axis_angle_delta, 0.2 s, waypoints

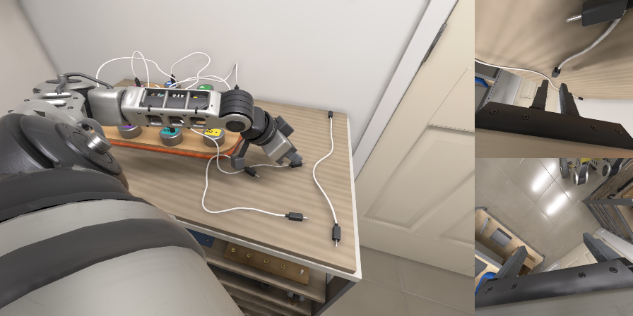R 343 -381 292, 0 0 -100, 0 100 0, 110. L 456 266 66, 65 -27 -71, 38 92 1, 23. Base. Head 49 44. Camera 94 62 424, 48 55 -69, 75 -66 0

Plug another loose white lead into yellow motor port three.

left position: -6.0 4.4 3.9; rotation: 0.39 0.44 -0.81 24.2; gripper: 3.6
base: 0.0 0.0 0.0
head: -0.1 0.0
